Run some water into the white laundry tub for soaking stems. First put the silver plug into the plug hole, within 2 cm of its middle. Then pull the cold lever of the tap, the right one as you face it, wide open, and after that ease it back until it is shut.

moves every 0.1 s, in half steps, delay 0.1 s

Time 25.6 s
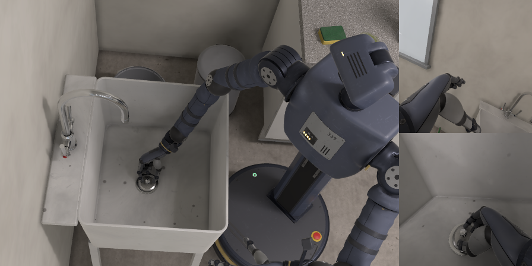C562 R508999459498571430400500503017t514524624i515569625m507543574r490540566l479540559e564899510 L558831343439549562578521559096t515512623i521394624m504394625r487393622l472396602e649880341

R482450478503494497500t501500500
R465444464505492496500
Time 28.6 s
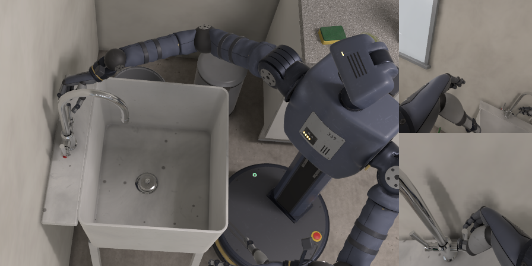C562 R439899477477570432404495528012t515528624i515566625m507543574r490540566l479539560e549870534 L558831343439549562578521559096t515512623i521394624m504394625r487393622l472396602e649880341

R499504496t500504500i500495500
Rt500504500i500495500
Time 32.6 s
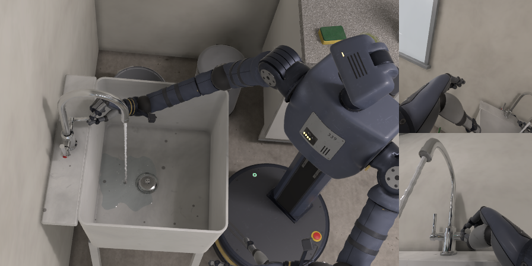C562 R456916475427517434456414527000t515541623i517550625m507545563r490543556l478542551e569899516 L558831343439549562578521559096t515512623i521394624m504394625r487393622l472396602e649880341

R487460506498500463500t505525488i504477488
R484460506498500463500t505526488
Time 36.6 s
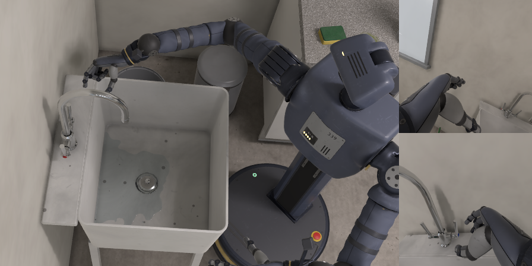C562 R463887491467566433406482529035t515512624i515582626m507543574r490540566l479539559e573874547 L558831343439549562578521559096t515512623i521394624m504394625r487393622l472396602e649880341

R540496517499498506500
R520498509
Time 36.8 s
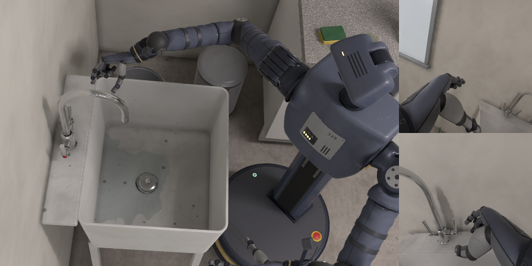C562 R468886494465565433406480529035t515512624i515582626m507543574r490540566l479539559e580876548 L558831343439549562578521559096t515512623i521394624m504394625r487393622l472396602e649880341

hold
hold
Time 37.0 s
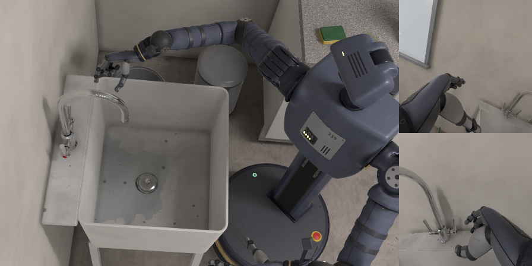C562 R470886494465565433407479529035t515512624i515581626m507543574r490540566l479539559e583876549 L558831343439549562578521559096t515512623i521394624m504394625r487393622l472396602e649880341

hold
R502500499
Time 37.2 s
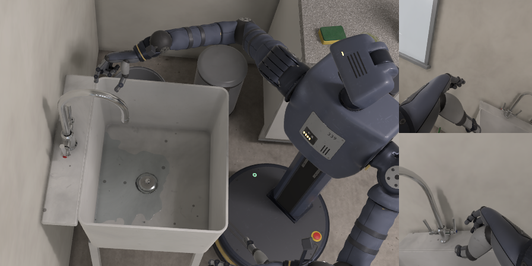C562 R470886494465565433406479528035t515512624i515581626m507543574r490540566l479539559e583876549 L558831343439549562578521559096t515512623i521394624m504394625r487393622l472396602e649880341

hold
hold
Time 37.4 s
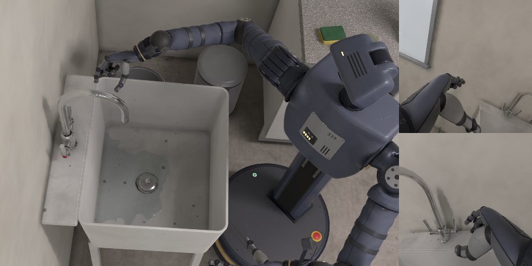C562 R470886494465565433406479528035t515512624i515581626m507543574r490540566l479539559e583876549 L558831343439549562578521559096t515512623i521394624m504394625r487393622l472396602e649880341

hold
hold
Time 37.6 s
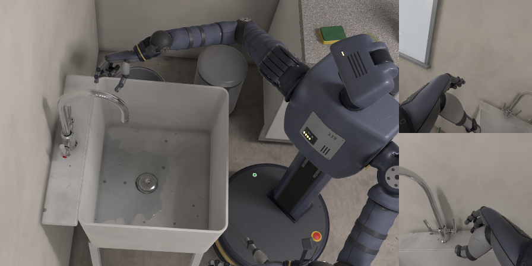C562 R470886494465565433406479528035t515512624i515581626m507543574r490540566l479539559e583876549 L558831343439549562578521559096t515512623i521394624m504394625r487393622l472396602e649880341

hold
hold
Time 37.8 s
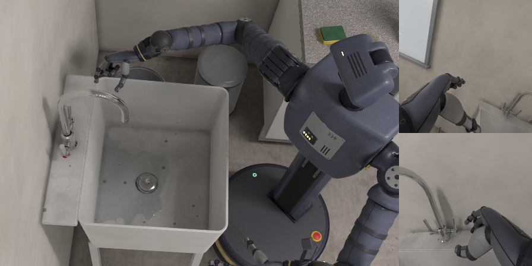C562 R470886494465565433406479528035t515512624i515581626m507543574r490540566l479539559e583876549 L558831343439549562578521559096t515512623i521394624m504394625r487393622l472396602e649880341

hold
hold
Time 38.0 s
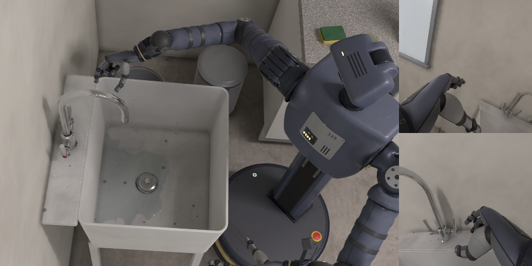C562 R470886494465565433406479528035t515512624i515581626m507543574r490540566l479539559e583876549 L558831343439549562578521559096t515512623i521394624m504394625r487393622l472396602e649880341

hold
hold
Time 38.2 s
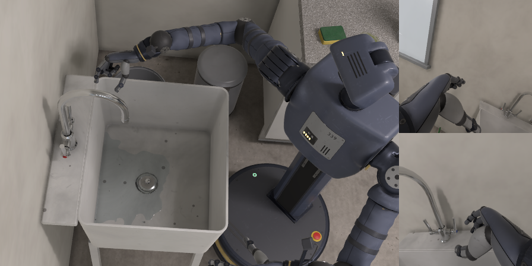C562 R470886494465565433406479528035t515512624i515581626m507543574r490540566l479539559e583876549 L558831343439549562578521559096t515512623i521394624m504394625r487393622l472396602e649880341

hold
hold
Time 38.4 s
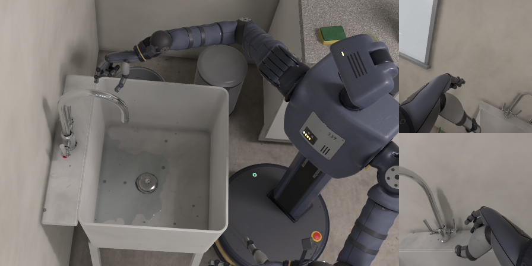C562 R470886494465565433406479528035t515512624i515581626m507543574r490540566l479539559e583876549 L558831343439549562578521559096t515512623i521394624m504394625r487393622l472396602e649880341

done
